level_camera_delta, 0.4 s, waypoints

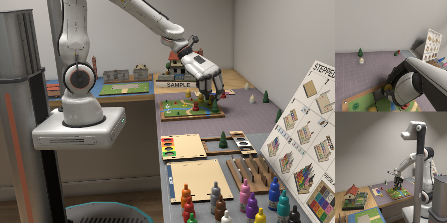R 156 406 1444, 15 98 15, 70 1 -71, 16, tips 21 46 176, 34 82 178, 9 83 177, -15 61 80, -31 59 72. Base. Camera 464, -2 30 95, 100 5 0

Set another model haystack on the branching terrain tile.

R501510499501500500486t501509497i499495498m500496498r500500500l501499501 B500501500
